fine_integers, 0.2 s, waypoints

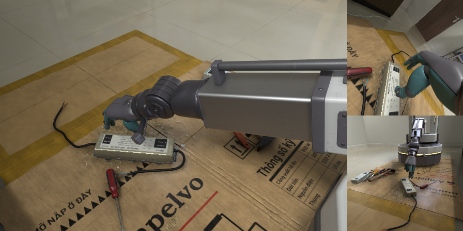R 777 161 123, 20 -10 -97, 94 30 16, 65, tips 15 10 122, 24 93 122, 6 87 123, -8 31 78, -18 32 70. Camera 325 434 655, 51 -53 -68, -72 -69 0
77671,16069,12314,17371,23439,582,6451,1506,1006,12239,2364,9252,12219,602,8661,12286,-844,3104,7839,-1823,3188,7017

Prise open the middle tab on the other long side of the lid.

77332,16860,11912,16489,24012,415,4781,1526,1618,12141,2360,8104,12232,602,7561,12286,-843,3092,7783,-1815,3201,7044
